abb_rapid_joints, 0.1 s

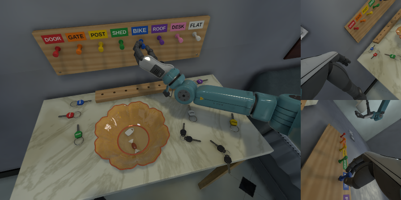R joints 66 40 -77 94 -98 -38 85, 655 -97 236, 98 7 21, -16 86 48, 16, tips 14 30 124, 24 60 125, 6 62 125. L joints 82 92 -54 121 86 -70 23, 451 400 240, -1 0 -100, -99 15 1, 96, tips 15 12 123, 21 -106 124, 4 -106 125. Torso joints 233. Base. Head -13 49. Camera 176 -17 503, 64 -14 -75, -22 -98 0
T_ROB_R: MoveAbsJ [65.8,39.8,-77.2,94.3,-97.8,-38.1,84.8], vmax, fine, tool0;
T_ROB_R: g_MoveTo 15.6;
T_ROB_R: Set_thumb [14.0,30.1,124.2];
T_ROB_R: Set_index [24.2,59.6,125.0];
T_ROB_R: Set_middle [6.4,61.8,125.3];
T_ROB_L: MoveAbsJ [82.3,92.1,-53.8,121.5,85.8,-70.4,22.8], vmax, fine, tool0;
T_ROB_L: g_MoveTo 96.0;
T_ROB_L: Set_thumb [15.1,12.0,123.1];
T_ROB_L: Set_index [21.2,-105.7,124.2];
T_ROB_L: Set_middle [4.1,-106.2,125.3];
Set_torso [232.8];
Set_base [0.0,0.0,0.0];
Set_head [-12.6,48.9];

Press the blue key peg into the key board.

T_ROB_R: g_MoveTo 18.3;
T_ROB_R: Set_thumb [14.2,29.3,124.2];
T_ROB_R: Set_index [24.2,63.0,125.0];
T_ROB_R: Set_middle [6.3,63.7,125.2];
Set_base [0.1,0.0,0.0];
